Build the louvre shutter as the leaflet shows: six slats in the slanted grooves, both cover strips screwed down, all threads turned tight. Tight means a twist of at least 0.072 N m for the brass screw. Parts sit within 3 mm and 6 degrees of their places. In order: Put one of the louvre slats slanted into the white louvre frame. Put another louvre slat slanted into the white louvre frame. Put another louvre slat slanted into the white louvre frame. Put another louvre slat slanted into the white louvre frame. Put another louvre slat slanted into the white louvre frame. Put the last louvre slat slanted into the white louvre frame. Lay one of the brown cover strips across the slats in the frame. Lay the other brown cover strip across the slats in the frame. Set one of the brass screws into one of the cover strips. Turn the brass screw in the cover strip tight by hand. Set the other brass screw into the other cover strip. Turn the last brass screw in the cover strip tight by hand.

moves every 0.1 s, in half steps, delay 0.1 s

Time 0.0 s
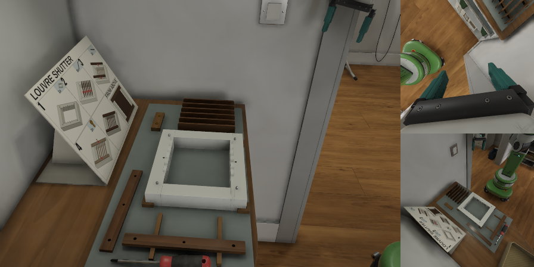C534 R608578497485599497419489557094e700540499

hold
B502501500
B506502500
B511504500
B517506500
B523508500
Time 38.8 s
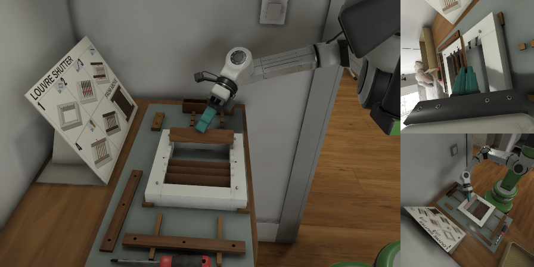C534 R502633444451563440504570571005e613583478

hold
R500500500
R500500500
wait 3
R499506494
R499512487
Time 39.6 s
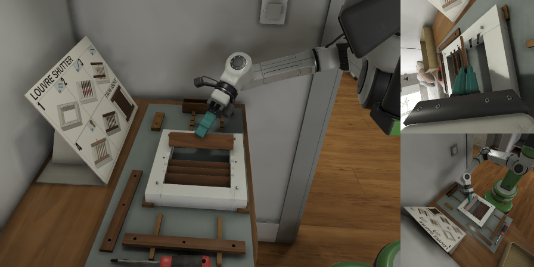C534 R502635443451563440504571571005e613584478

R498514486
R500514485
R500518480
R499522478
R499522477
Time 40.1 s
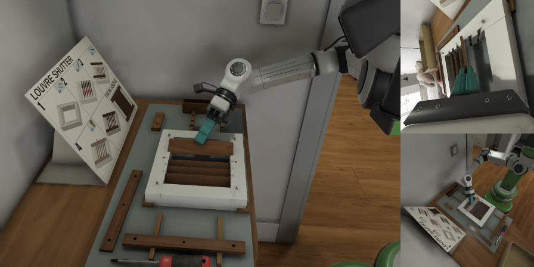C534 R502639438451563440504571571005e612586478

R499522477
R499522477
R499520478
R499512487
R500504496500500500510
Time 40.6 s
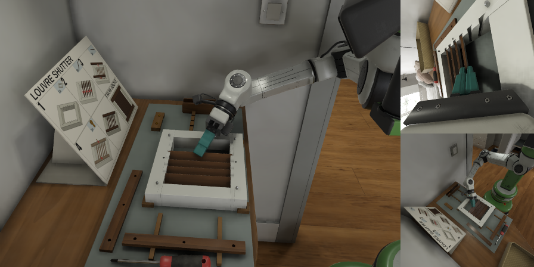C534 R502645432451563440504571571005e611589477

R500500500498500501507
hold
R501498502500500500500
hold
hold
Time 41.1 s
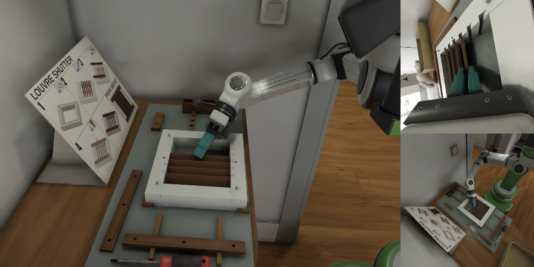C534 R502645432450562440504571570015e611590477

hold
hold
R500488511
R501476523500500500508
R503458542502500499500
R505448557504500500500
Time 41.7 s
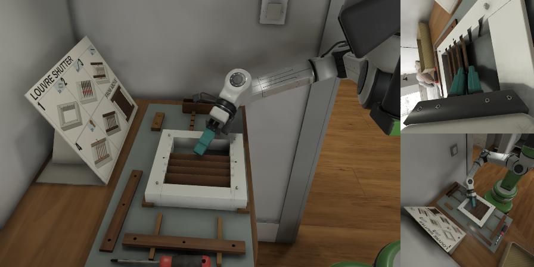C534 R502643435451563440504571570012e612588477

R506458576516500497500
R507478588527500497500
R510490594533500497500
R511496597535500496500
R510496598535498496500
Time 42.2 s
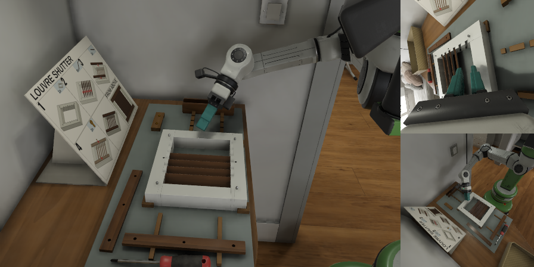C534 R504634457452575454506555583020e613572480

R509494596534498494500
R511494596535500496500
R511494597535500496500
R511492597535500496500
R509492596535500496500
